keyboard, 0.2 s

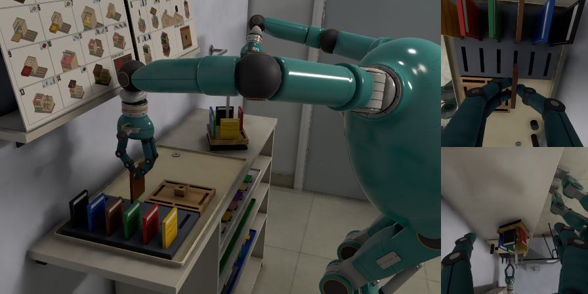R 116 437 1672, -16 82 -54, 95 -1 -30, 126, tips 0 -75 146, 12 74 147, -12 74 147. L -191 487 967, -2 100 1, -96 -2 29, 3, tips 0 10 145, 12 -10 147, -12 -10 146. Base. Camera 611, 1 40 92, 100 -3 0

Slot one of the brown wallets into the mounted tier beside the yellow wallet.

L> d25 r16 w42 i1 q1 l3 x3
